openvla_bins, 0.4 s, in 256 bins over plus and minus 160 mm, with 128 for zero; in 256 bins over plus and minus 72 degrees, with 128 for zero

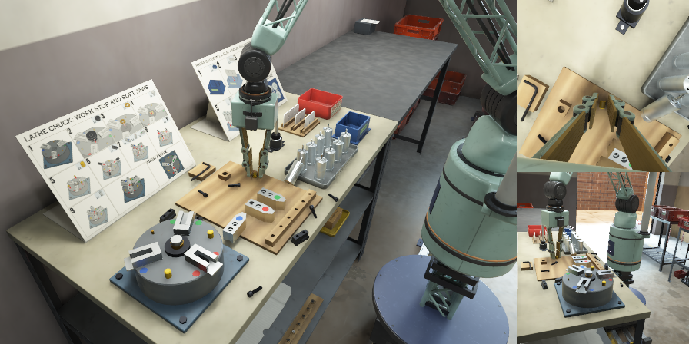R -9 -10 1154, 0 81 58, 98 11 -15, 23. Base. Camera 701, 1 -81 -58

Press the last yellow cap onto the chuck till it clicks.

127 115 114 130 128 128 29 128 128 128
